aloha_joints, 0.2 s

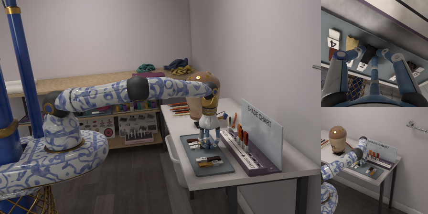R joints 31 78 66 59 116 -76 -55, 662 -40 22, -2 4 -100, -22 -98 -4, 22, tips 0 -31 148, 11 7 147, -10 7 146. Torso joints 465. Camera 229 -1185 578, 19 94 -29, 97 -22 -8
[0.541, 1.370, 1.148, 1.034, 2.018, -1.329, -0.963, 0.15, 0.000, -0.031, 0.148, 0.011, 0.007, 0.147, -0.010, 0.007, 0.146, 0.465]

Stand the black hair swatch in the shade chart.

[0.545, 1.368, 1.148, 1.039, 2.019, -1.329, -0.962, 0.05, 0.000, -0.025, 0.146, 0.010, 0.004, 0.146, -0.009, 0.005, 0.146, 0.465]
